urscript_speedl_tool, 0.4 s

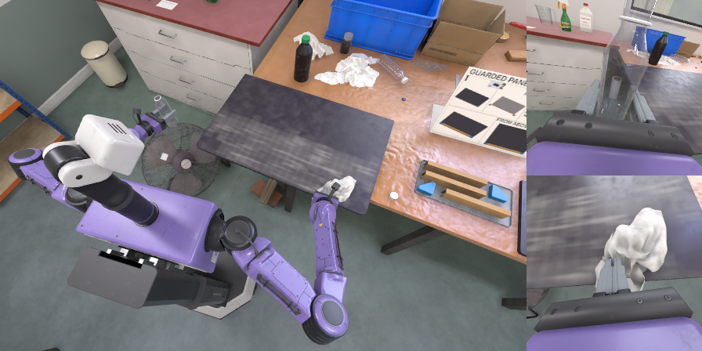R 231 967 392, 27 70 67, 93 0 -37, 3. L -468 860 769, 55 14 83, 83 0 -55, 50. Base. Camera 1823, -3 90 44, 100 4 0

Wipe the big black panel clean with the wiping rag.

speedl(in_tool([0.007, -0.097, 0.005, 0.16, -0.03, -0.15]), a=5) # right
rq_move(255) # right
speedl(in_tool([0.000, 0.000, 0.000, 0.00, 0.00, 0.00]), a=5) # left
rq_move(136) # left
set_base([0.000, 0.000, 0.000])
